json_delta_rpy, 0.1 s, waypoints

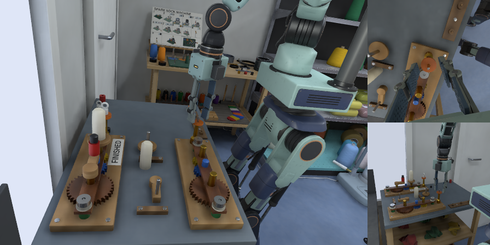R 381 148 126, 0 0 -100, -86 -51 0, 46. Base. Camera 572 824 447, -19 -87 -46, -98 14 15

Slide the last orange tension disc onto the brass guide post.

{"arm": {"position": {"x": -8.1, "y": -47.9, "z": 22.7}, "rotation": {"roll": 0.0, "pitch": 0.4, "yaw": 8.9}}, "base": {"forward": 0.1, "left": 0.0, "turn_left": 0.0}}
